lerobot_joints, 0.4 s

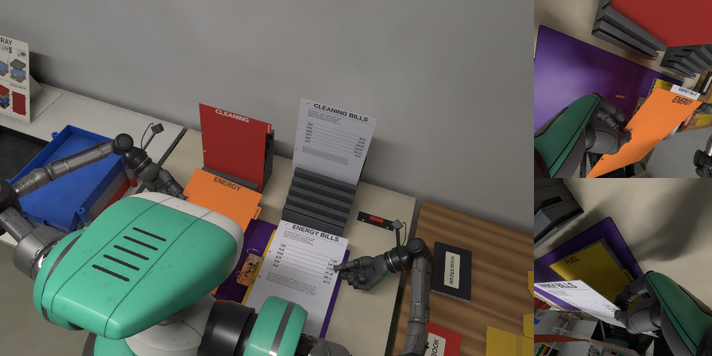R joints 33 59 -24 82 114 -106 80, 404 -277 96, -41 91 3, -7 0 -100, 0, tips 15 41 124, 25 51 125, 9 52 125, -10 42 57, -21 37 55. L joints 96 80 -94 108 137 -71 70, 405 186 194, -43 -90 -10, -35 7 93, 0, tips 15 -42 124, 23 -53 125, 4 -51 124, -10 -40 62, -20 -37 56. Torso joints 203. Base. Camera -153 -252 1137, 59 20 -78, 35 -94 2
{"right_j1.pos": 33.1, "right_j2.pos": 58.9, "right_j3.pos": -23.9, "right_j4.pos": 82.1, "right_j5.pos": 114.0, "right_j6.pos": -106.3, "right_j7.pos": 80.1, "right_grip.pos": 0, "right_thumb_x.pos": 15.3, "right_thumb_y.pos": 40.7, "right_thumb_z.pos": 123.7, "right_index_x.pos": 25.1, "right_index_y.pos": 50.6, "right_index_z.pos": 124.8, "right_middle_x.pos": 8.8, "right_middle_y.pos": 52.3, "right_middle_z.pos": 124.5, "right_ring_x.pos": -10.3, "right_ring_y.pos": 42.0, "right_ring_z.pos": 56.6, "right_little_x.pos": -20.5, "right_little_y.pos": 37.3, "right_little_z.pos": 55.5, "left_j1.pos": 95.9, "left_j2.pos": 80.2, "left_j3.pos": -93.8, "left_j4.pos": 108.5, "left_j5.pos": 137.2, "left_j6.pos": -70.9, "left_j7.pos": 70.0, "left_grip.pos": 0, "left_thumb_x.pos": 15.5, "left_thumb_y.pos": -41.8, "left_thumb_z.pos": 123.7, "left_index_x.pos": 23.4, "left_index_y.pos": -52.9, "left_index_z.pos": 124.9, "left_middle_x.pos": 4.4, "left_middle_y.pos": -51.0, "left_middle_z.pos": 124.5, "left_ring_x.pos": -9.5, "left_ring_y.pos": -40.1, "left_ring_z.pos": 61.6, "left_little_x.pos": -19.9, "left_little_y.pos": -37.0, "left_little_z.pos": 56.2, "t1.pos": 202.5, "forward.pos": 0.0, "left.pos": 0.0, "turn_left.pos": 0.0}

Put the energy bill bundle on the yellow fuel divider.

{"right_j1.pos": 35.5, "right_j2.pos": 58.0, "right_j3.pos": -26.5, "right_j4.pos": 83.5, "right_j5.pos": 111.9, "right_j6.pos": -107.3, "right_j7.pos": 86.6, "right_grip.pos": 0, "right_thumb_x.pos": 19.7, "right_thumb_y.pos": 70.2, "right_thumb_z.pos": 108.4, "right_index_x.pos": 19.8, "right_index_y.pos": 36.9, "right_index_z.pos": 118.3, "right_middle_x.pos": 4.5, "right_middle_y.pos": 38.9, "right_middle_z.pos": 117.1, "right_ring_x.pos": -10.6, "right_ring_y.pos": 42.1, "right_ring_z.pos": 56.0, "right_little_x.pos": -19.7, "right_little_y.pos": 37.4, "right_little_z.pos": 55.9, "left_j1.pos": 95.1, "left_j2.pos": 77.5, "left_j3.pos": -93.2, "left_j4.pos": 112.1, "left_j5.pos": 135.6, "left_j6.pos": -65.1, "left_j7.pos": 74.2, "left_grip.pos": 0, "left_thumb_x.pos": 19.2, "left_thumb_y.pos": -70.6, "left_thumb_z.pos": 108.5, "left_index_x.pos": 20.8, "left_index_y.pos": -39.7, "left_index_z.pos": 118.5, "left_middle_x.pos": 5.1, "left_middle_y.pos": -37.5, "left_middle_z.pos": 116.8, "left_ring_x.pos": -9.7, "left_ring_y.pos": -40.3, "left_ring_z.pos": 61.5, "left_little_x.pos": -19.2, "left_little_y.pos": -37.0, "left_little_z.pos": 56.1, "t1.pos": 202.6, "forward.pos": 0.0, "left.pos": -0.1, "turn_left.pos": 0.0}
